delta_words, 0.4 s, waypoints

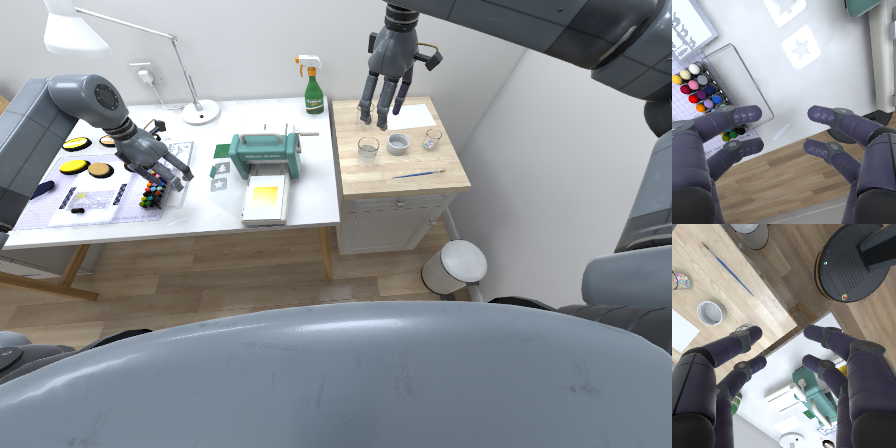R 118 362 517, 0 100 0, -53 0 -85, 51, tips 22 -36 176, 22 34 176, -22 34 176, -22 -34 176. L -502 543 447, 1 100 -1, 93 -1 -37, 51, tips 22 36 162, 22 -34 158, -22 -34 158, -22 34 158. Camera 1560, 0 88 48, 100 0 0

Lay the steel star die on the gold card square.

R right 33 down 20 away 31 ccw 17 open 4t500499500i500503500m500503500r500497500 L right 46 down 72 away 80 tipaway 1 cw 10 tipleft 1 close 1t500499498i500500500m500499500r500501500
